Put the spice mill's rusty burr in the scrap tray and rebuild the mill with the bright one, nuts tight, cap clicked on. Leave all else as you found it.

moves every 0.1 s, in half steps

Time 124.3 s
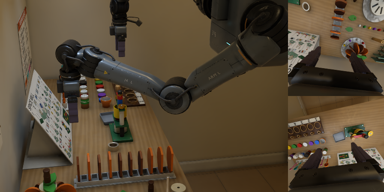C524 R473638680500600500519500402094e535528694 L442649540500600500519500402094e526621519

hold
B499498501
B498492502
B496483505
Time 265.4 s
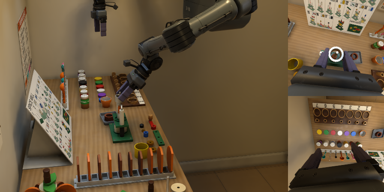C524 R441638770500600500542500409094e498528798 L474678638434574487481500598045e531590575

L500566500
L503568500500500500500
L501566502
L500558500
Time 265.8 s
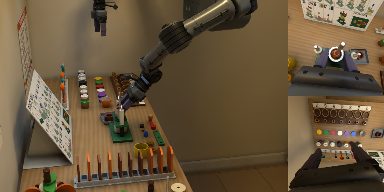C524 R441638770500600500542500409094e498528798 L474692638434574487481500598045e528592580

L500540500
L503522500
L503514500
L500508500
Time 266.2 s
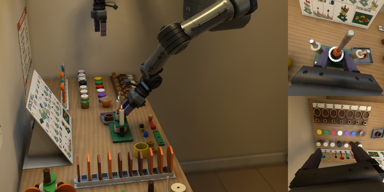C524 R441638770500600500542500409094e498528798 L474698638434574487481500598045e527594583

L500504500
hold
hold
hold
L500502500
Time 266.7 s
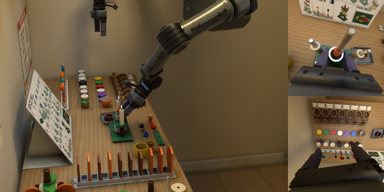C524 R441638770500600500542500409094e498528798 L474698638434574487481500598045e527595584

L500504500500500500510
L500504500500500500507
hold
hold
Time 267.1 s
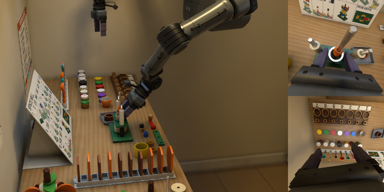C524 R441638770500600500542500409094e498528798 L474699638434574487481500598053e527595584

L500498500
L508490501
L518480504
L526470505
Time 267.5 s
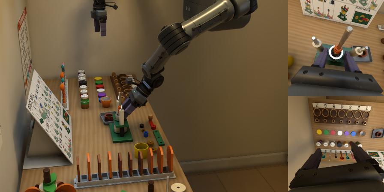C524 R441638769500600500542500409094e498528798 L477696639434574487481500598052e528594582

L533462507500498500500
L536452507500492497500
L536448507502484493500e556568474
L524460502502484493500
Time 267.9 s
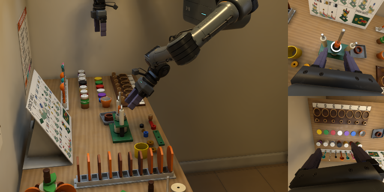C524 R441638769500600500542500409094e498528798 L484686640437576484475499597052e536601576

L510476497501488494500
L505484496499490496500
L506486498499490496500
L505482509503492498500e550578532
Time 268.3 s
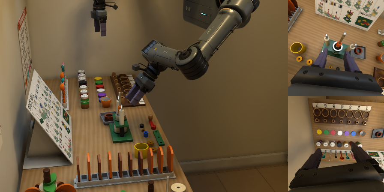C524 R441638770500600500542500409094e497528798 L486681640442579480467500594052e544616579

L503478513503492498500e578604548
L508484494502490496520e607616569
L512486480501486494500e617610589
L513482475501482494500e607586599
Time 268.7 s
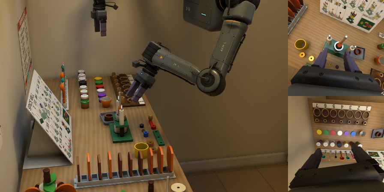C524 R441638769500600500542500409094e498528798 L488677638447582477458499591052e566639593

L514480476502482493500e583556590
L513478475502480493500e562534573
L514480459503474490500e552524561
L517484446507468489500e544516547
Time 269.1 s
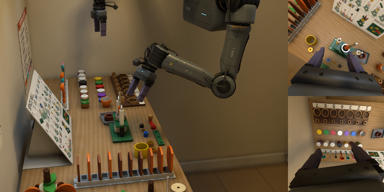C524 R441638770500600500542500409094e498528798 L491673632456585471445500584072e582649611

L515490441510466490500e529510538
L512496440510468490500e515506539
L512500440510468490500e505504539
L513502439510466490500
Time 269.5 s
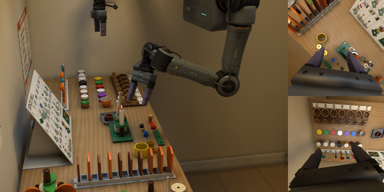C524 R441638770500600500542500409094e498528798 L494672617474592470424499565072e586651621

L513506442511466491500
L511510443511466491500
L511514443512468493500
L508518445514468495500
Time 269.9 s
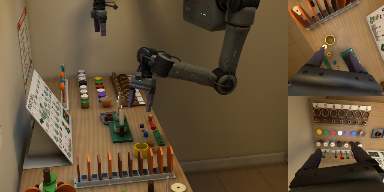C524 R441638770500600500542500409094e498528798 L497675604487596474410499543072e584650627

L509528450514466495500
L508534455514468495500
L508542461514468495500
L507550469515466496500
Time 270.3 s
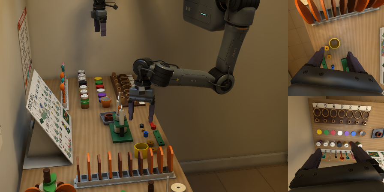C524 R441638770500600500542500409094e498528798 L499682595496598482402500522072e581650627

L504554476514466499500
L503556485514468499500
L504558492516468501500
L500556497514468502500
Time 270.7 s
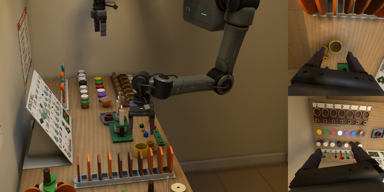C524 R441638769500600500542500409094e498528798 L499695591500600493400500496072e580650625

L501550502511474501500
L500538500508480501500
L500526500504490502500
L498514501
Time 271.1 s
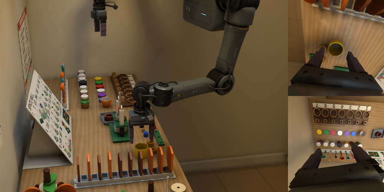C524 R441638769500600500542500409094e498528798 L499704591500600500402500481072e581650624

L501506502
hold
L500500500
hold
L500504500
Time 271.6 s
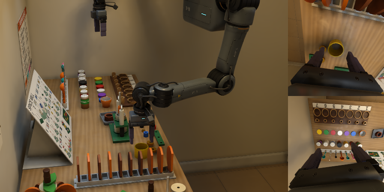C524 R441638770500600500542500409094e498528798 L499705592500600500402499481072e581650624

L500514500
L500524500
L500530500
L500532500
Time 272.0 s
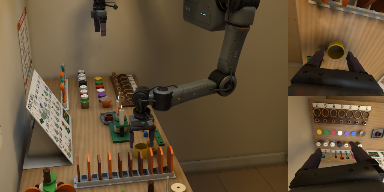C524 R441638769500600500542500409094e498528798 L499710592500600500402500481072e582650621

L500522500
L500510500
L500504500
hold
